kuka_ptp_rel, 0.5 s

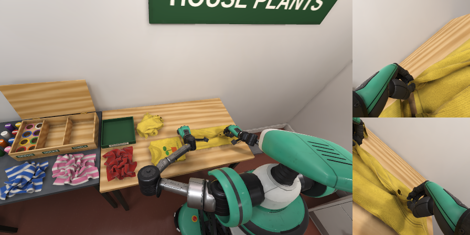R joints 28 49 -47 133 5 -73 58, 462 -120 51, 26 3 -96, 96 9 26, 0, tips 17 47 121, 23 59 126, 4 55 124, -12 52 122, -27 54 109. L joints 68 61 -87 120 8 -55 82, 534 172 34, 33 -2 -94, -94 8 -33, 0, tips 18 -48 120, 20 -61 127, 3 -53 124, -12 -50 122, -28 -52 109. Torso joints 232. Base. Camera -41 483 971, 60 -24 -76, -26 -96 10

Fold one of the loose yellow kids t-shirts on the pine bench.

R: PTP_REL {A1 -1.48, A2 0.92, A3 -1.53, A4 -0.51, A5 -2.75, A6 2.31, A7 1.83}
L: PTP_REL {A1 -1.21, A2 0.23, A3 -0.15, A4 0.07, A5 -2.76, A6 0.61, A7 1.53}
